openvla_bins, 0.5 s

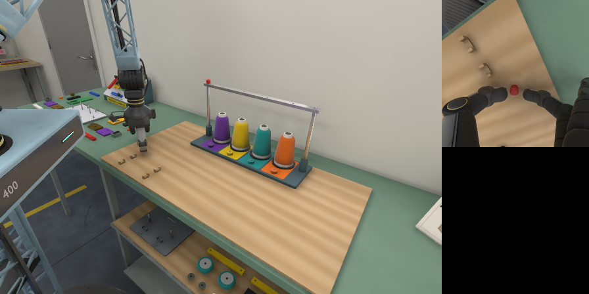R -315 -3 1016, -2 87 49, -34 -47 82, 27, tips 0 -27 158, 30 124 157, 0 24 160, -30 125 157. Base. Camera 526, 2 -87 -49

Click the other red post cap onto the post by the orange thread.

128 134 131 128 128 128 38 128 131 128 128 128 128 128 126 128 128 128 128 128 128 128
